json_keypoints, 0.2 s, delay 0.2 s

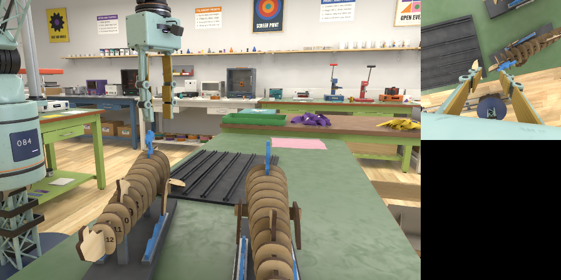R 837 -168 272, 1 -1 -100, -35 -94 1, 58. Camera 1202 -857 363, -29 93 -22, 95 30 0
{"arm": {"points": [835.5, -167.1, 392.0, 850.9, -132.1, 271.8, 823.5, -204.7, 272.2]}}

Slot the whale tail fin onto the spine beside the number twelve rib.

{"arm": {"points": [818.2, -83.9, 322.1, 818.4, -44.8, 202.2, 817.1, -122.3, 201.9]}}
